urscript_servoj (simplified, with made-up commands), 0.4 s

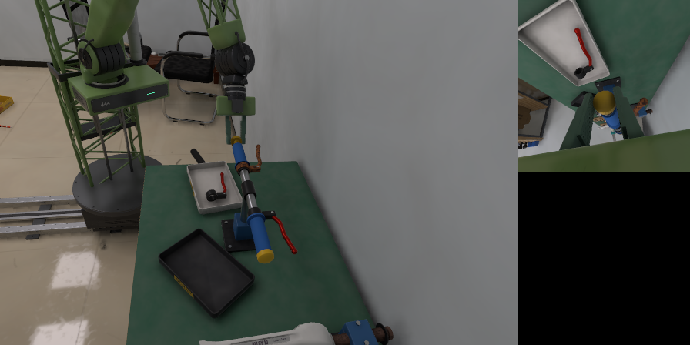R joints -13 32 120 -80 22 119, 814 79 158, 45 -27 -85, 52 85 0, 31. Torso joints 589. Camera 1390 -451 694, -52 58 -63, 68 73 12
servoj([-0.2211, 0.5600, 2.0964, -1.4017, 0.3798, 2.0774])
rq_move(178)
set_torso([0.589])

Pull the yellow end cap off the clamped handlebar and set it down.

servoj([-0.2499, 0.5879, 2.0594, -0.8954, 0.3482, 1.6250])
rq_move(255)
